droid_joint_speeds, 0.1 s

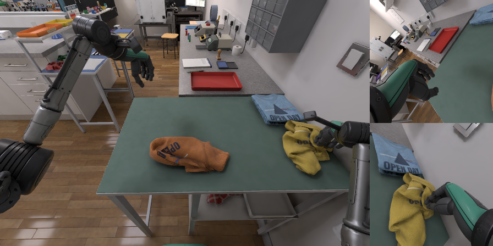R joints 4 14 26 120 -3 -82 19, 430 -483 974, 12 -13 -98, 72 -67 18, 0, tips 16 45 125, 27 51 126, 3 52 126, -13 53 123, -29 53 110. L joints 57 27 -28 91 46 -85 5, 600 144 1124, 9 -5 -99, -89 45 -10, 30, tips 15 -25 124, 21 -70 125, 4 -70 125, -13 -70 122, -27 -72 109. Torso joints 335. Base. Head 0 42. Camera 103 0 1395, 71 0 -70, 0 -100 0

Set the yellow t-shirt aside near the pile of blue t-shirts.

[0.00, 0.00, 0.00, 0.00, 0.00, 0.00, 0.00, 0.77, 0.003, -0.054, 0.006, 0.000, 0.000, 0.000, 0.009, 0.040, 0.017, -0.007, 0.045, -0.005, 0.012, 0.026, -0.007, 0.00, 0.00, 0.00, 0.00, 0.00, 0.00, 0.00, 0.69, 0.000, 0.000, 0.000, 0.000, 0.000, 0.000, 0.000, 0.000, 0.000, 0.000, 0.000, 0.000, 0.000, 0.000, 0.000, 0.000, 0.000, 0.000, 0.00, 0.00, 0.00]
